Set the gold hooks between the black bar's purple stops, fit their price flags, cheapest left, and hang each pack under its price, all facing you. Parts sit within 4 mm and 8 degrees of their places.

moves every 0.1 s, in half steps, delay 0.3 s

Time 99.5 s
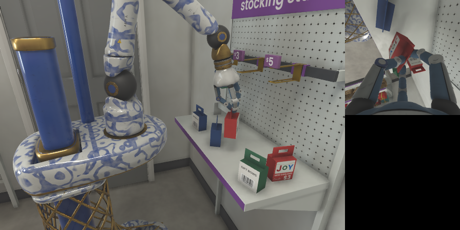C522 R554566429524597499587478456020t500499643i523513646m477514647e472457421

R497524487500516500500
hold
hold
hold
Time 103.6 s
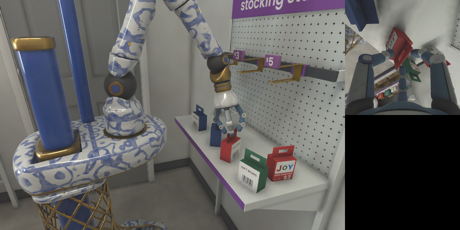C522 R554584421523595480571469436043t500471647i525515646m474515646e488462422

Rt500506501i498499500m503498500
Rt500507501
Rt500508500
Rt500510499
Rt500510498
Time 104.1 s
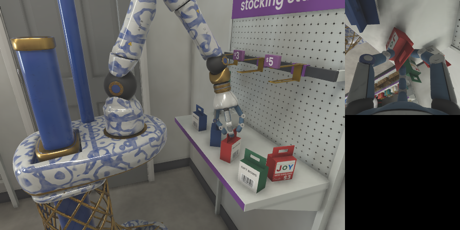C522 R554584421523595480571469436039t500474648i524514646m476514646e489462422

Rt500510497
Rt500511497
Rt500510497
Rt500510497
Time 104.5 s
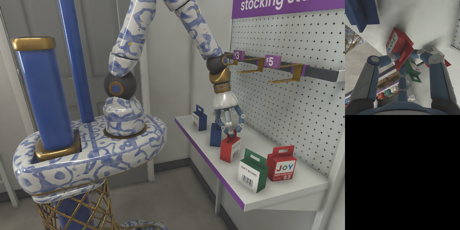C522 R554584421523595480571469436029t500486646i523514646m477513646e489462422

Rt500507497
Rt500507497
Rt500507497i499498500
R500496500t500508498m499499501
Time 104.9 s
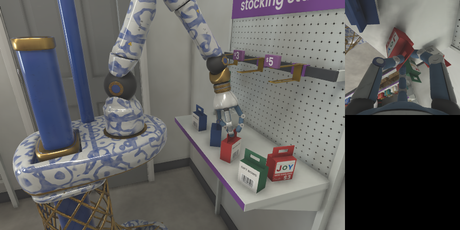C522 R554584421523595480571469436022t500497643i523514646m477513646e489462422

R499478504i499495500m499497500
R498454510500494500500t500506498i499494500m499495500
R499426520502480499500t500504497i498492499m500493499
R502404533505464497500i498491498m501491498
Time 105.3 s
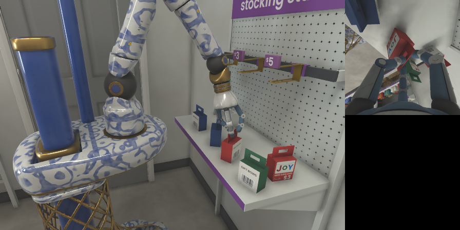C522 R554583421523595480571469436021t500500643i523515647m477515647e488462422

R501394546502450499500
R497394555500438498500
R489400561498428500500
R486402567498424500500
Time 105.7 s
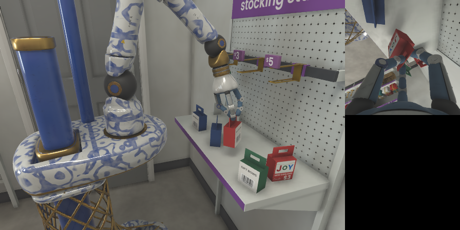C522 R554567427528595486581469450020t500498644i523513647m477513647e476458422

R489406569498426500500
R498414569498430500500
R509430556498446500500
R515452539500466500500
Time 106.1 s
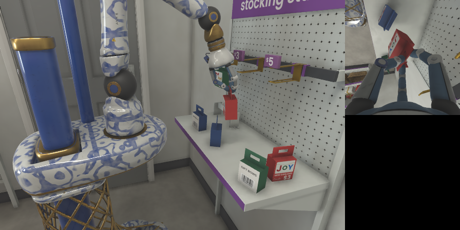C522 R552546440532595500595468496020t500498644i523512647m477513647e459455425

R512476519502484500500
R505492505
hold
hold
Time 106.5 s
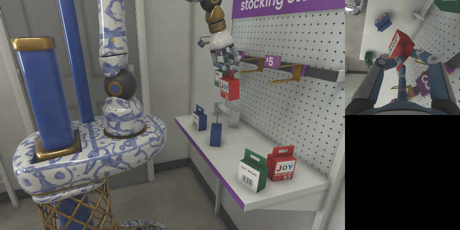C522 R553533451531595510590467528020t500498644i523512647m477513647e456455425

R509498504499500506500
R519496507498500510500
R531498509498500508500
R535498510
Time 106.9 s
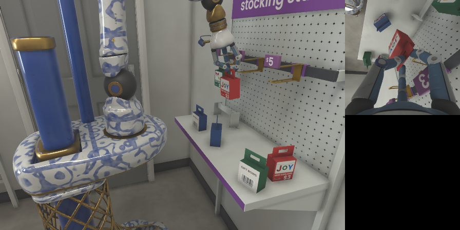C522 R554532451531595511590468529020t500498644i523512647m477513647e457455425

R536498513
R538498513
R536502513
R531506509
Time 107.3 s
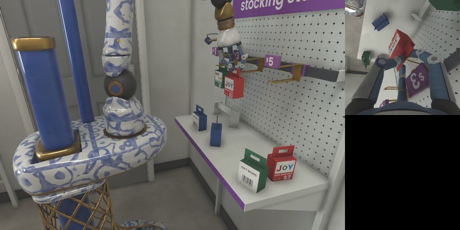C522 R560532453526596509592472529020t500498644i523512647m477513647e466456425

R525506506
R523504506
R521502507
R517500506
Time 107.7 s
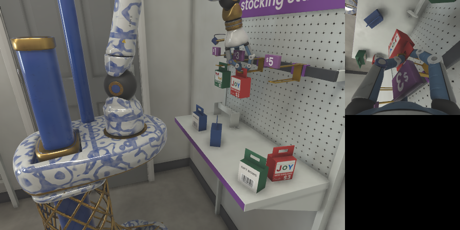C522 R567533456526596509592472529020t500498644i523512647m477513647e474457425

R509498504
hold
R500500500
hold
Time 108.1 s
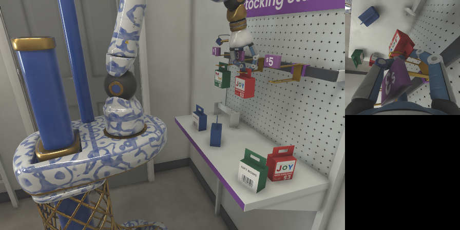C522 R571533457526596510591472529020t500498644i523512647m477513647e478458425

Rt500497501i506503500m494504500
Rt500494501i509505502m490506502
Rt500492501i510506502m490506502
Rt500496501i510506502m490506502
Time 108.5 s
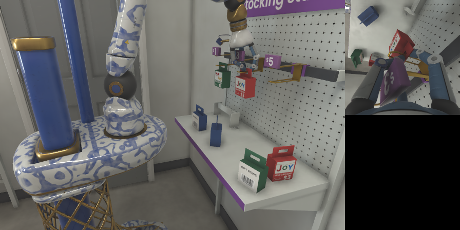C522 R571533457526596510591472529020t500498644i523512647m477513647e479458425

Rt500501500i507505500m492505500
Rt500504499i506504499m493504499
Rt500504499i505504499m494504499
Ri506504499m493504499
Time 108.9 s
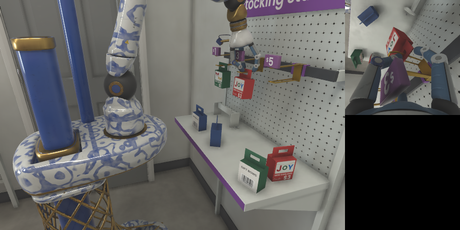C522 R571533457526596510591472529043t500491646i534519649m465519649e479458425

Ri507504499m493505499
Ri507504499m493504499
Ri507504499m495503499
hold
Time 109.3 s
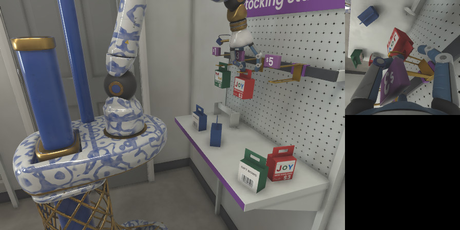C522 R571533457526596510591472529051t500495645i541523648m457524648e479458425

hold
hold
R492496498
R485492494
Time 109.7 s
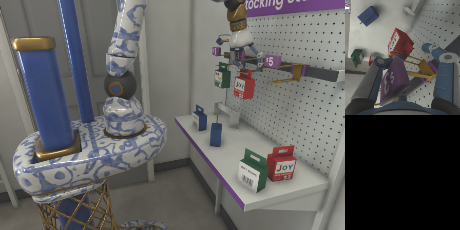C522 R571533457526596510591472529061t500495645i548527647m452528647e479458425

R475490492
R467490490
R456494485
R448496484
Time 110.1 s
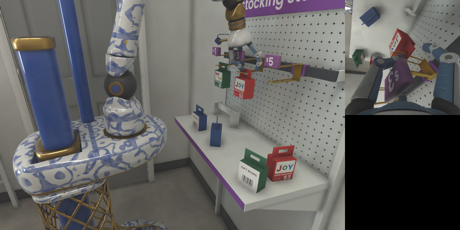C522 R569532456526596510591472529062t500495645i549528647m451528647e477458425

R443498482
R446502483
R465502490
hold
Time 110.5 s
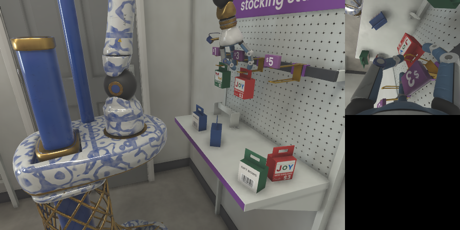C522 R559531453527596510591472529062t500495645i549528647m451528647e467456425

hold
hold
R492518500498506500500t500487502i498499500m502499500
R484542500498512500500t500475502i493496500m507496500
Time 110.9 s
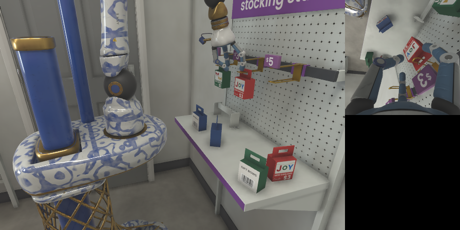C522 R553531451527596510591472529062t500495645i549528647m451528647e459455425

R478572499500522500500i490495500m510494500
R478596497500532500500i490495500m510494500
R481608495500538498500i490494500m510494500
R483612494500540498500i490494500m511494500
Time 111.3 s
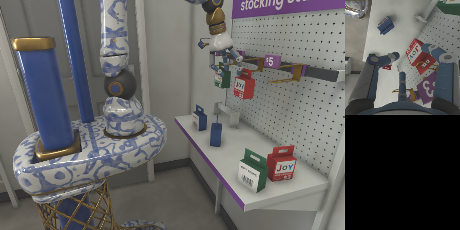C522 R551537451527596507593472524067t500479647i545526647m455526647e459455425

R485612494499540498500i489494500m511494500
R487606495500536498500t500502499i498499499m502499499
R492584498501526496500t500507498i493496498m507496498
R494558499500516498500t500499500i496497500m504498500
